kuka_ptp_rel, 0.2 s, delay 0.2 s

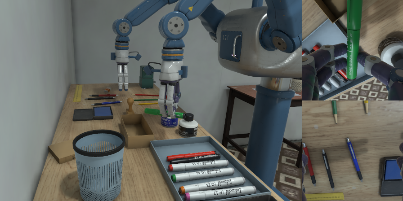R joints 129 -17 75 12 -53 -82, 623 -98 95, 1 -1 -100, 3 100 -1, 126, tips 0 -75 146, 12 74 147, -12 74 147. L joints 143 13 102 -21 -43 58, 531 304 104, -3 6 -100, -63 -77 -3, 11, tips 0 14 145, 12 -14 146, -12 -14 146. Torso joints 671. Camera 749 893 330, -25 -92 -30, -97 25 4

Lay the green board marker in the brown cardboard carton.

R: PTP_REL {A1 -0.13, A2 0.04, A3 -0.17, A4 -0.07, A5 -0.07, A6 0.04}
L: PTP_REL {A1 -1.69, A2 -3.02, A3 -3.35, A4 2.46, A5 -1.63, A6 -8.46}
L: GRIP(0.0)
